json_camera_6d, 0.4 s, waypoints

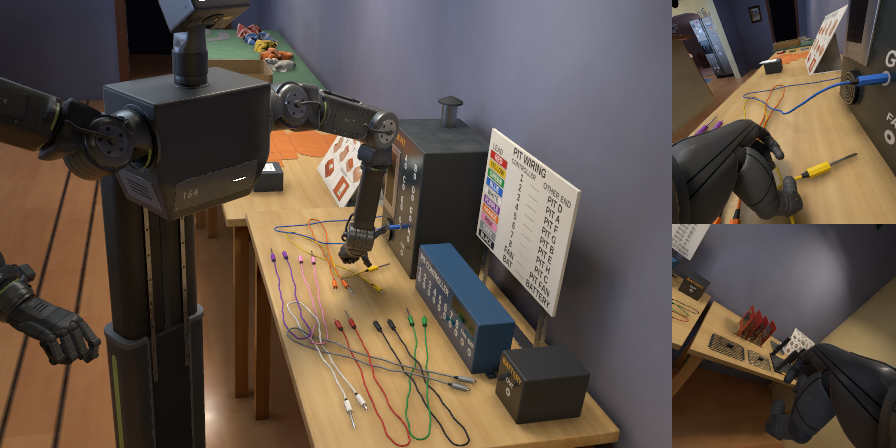R -373 204 1056, 27 91 31, 91 -15 -38, 13, tips 14 22 91, 14 58 91, 6 37 62, -9 34 56, -18 33 50. L 74 108 2047, 35 68 65, 61 37 -71, 13, tips 14 -21 91, 14 -57 92, 5 -36 62, -8 -34 56, -18 -33 50. Base. Camera 994, 5 -91 -42
{"right": {"position": [-0.373, 0.204, 1.056], "rotation": [0.299, -0.383, 0.874, 0.914, -0.148, -0.378], "gripper": 0.013, "thumb": [0.014, 0.022, 0.091], "index": [0.014, 0.058, 0.091], "middle": [0.006, 0.037, 0.062], "ring": [-0.009, 0.034, 0.056], "little": [-0.018, 0.033, 0.050]}, "left": {"position": [0.074, 0.108, 2.047], "rotation": [0.715, -0.639, 0.283, 0.607, 0.367, -0.706], "gripper": 0.013, "thumb": [0.014, -0.021, 0.091], "index": [0.014, -0.057, 0.092], "middle": [0.005, -0.036, 0.062], "ring": [-0.008, -0.034, 0.056], "little": [-0.018, -0.033, 0.050]}, "base": [0.000, 0.000, 0.000]}

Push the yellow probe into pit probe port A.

{"right": {"position": [-0.373, 0.204, 1.056], "rotation": [0.299, -0.383, 0.874, 0.914, -0.148, -0.378], "gripper": 0.013, "thumb": [0.014, 0.022, 0.091], "index": [0.014, 0.057, 0.091], "middle": [0.006, 0.037, 0.062], "ring": [-0.009, 0.034, 0.056], "little": [-0.018, 0.033, 0.049]}, "left": {"position": [0.098, 0.119, 2.078], "rotation": [0.734, -0.628, 0.260, 0.578, 0.374, -0.725], "gripper": 0.013, "thumb": [0.014, -0.021, 0.091], "index": [0.014, -0.058, 0.092], "middle": [0.005, -0.037, 0.061], "ring": [-0.008, -0.034, 0.055], "little": [-0.018, -0.033, 0.050]}, "base": [0.000, 0.000, 0.000]}
